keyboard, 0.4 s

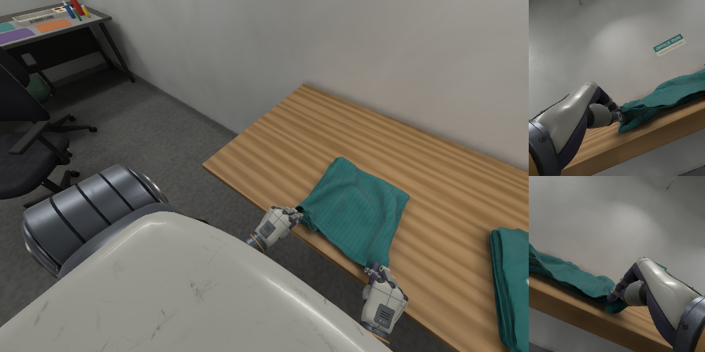R 285 566 114, 30 50 81, 32 -86 40, 0, tips 11 59 116, 21 28 115, 6 47 63, -10 43 56, -22 42 51. L 106 568 251, 71 50 49, -32 86 -41, 0, tips 15 -42 126, 16 -56 127, 6 -45 63, -10 -43 56, -22 -42 51. Base. Head 39 54. Camera 609, 0 81 58, 100 0 0

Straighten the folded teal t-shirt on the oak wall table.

R> a1 f3 i1 l1 thumb 0 -2 1 index 0 2 1 L> f3 i1 thumb -1 3 2 index -1 -2 2
